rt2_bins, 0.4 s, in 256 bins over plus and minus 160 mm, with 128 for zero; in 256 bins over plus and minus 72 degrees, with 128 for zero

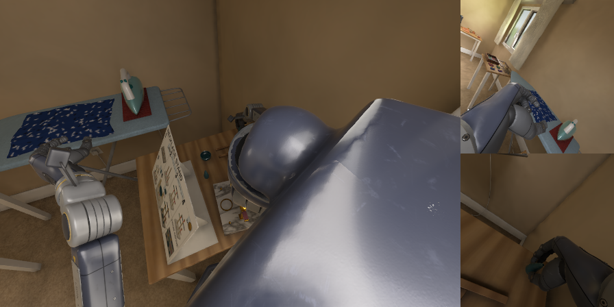R 384 -726 781, 0 -1 -100, 75 -66 0, 16, tips 15 29 124, 24 59 125, 6 59 125, -10 41 58, -22 41 53. L 531 -127 1173, 62 -75 -23, -78 -61 -15, 19, tips 15 -23 125, 15 -71 126, 6 -43 75, -10 -41 66, -22 -39 59. Base. Head -60 52. Camera 70 -69 1486, 31 -53 -79, -87 -50 0

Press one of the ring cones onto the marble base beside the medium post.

0 140 161 137 127 129 156 252 128 128 128 128 128 128 128 128 128 128 128 128 128 129 127 128 128 128 128 128 128 203 128 128 128 128 128 128 128 128 128 128 128 128 128 128 128 128 128 128 128 128
